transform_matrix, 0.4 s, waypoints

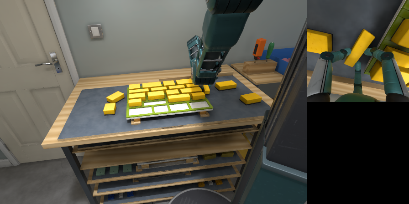R 219 -435 932, 0 0 -100, 91 42 0, 38, tips 0 -29 153, 23 14 153, -23 13 152. Base. Camera 12 450 1404, 44 -70 -55, -86 -50 -5
matrix: -0.416 0.909 0.001 0.219 0.909 0.416 -0.003 -0.435 -0.003 0.000 -1.000 0.932; gripper: 0.038; thumb: 0.000 -0.029 0.153; index: 0.023 0.014 0.153; middle: -0.023 0.013 0.152
base: 0.000 0.000 0.000

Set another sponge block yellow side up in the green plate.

matrix: -0.578 0.815 0.048 0.243 0.810 0.580 -0.089 -0.392 -0.101 -0.013 -0.995 1.004; gripper: 0.024; thumb: 0.000 -0.019 0.150; index: 0.017 0.010 0.150; middle: -0.017 0.010 0.150
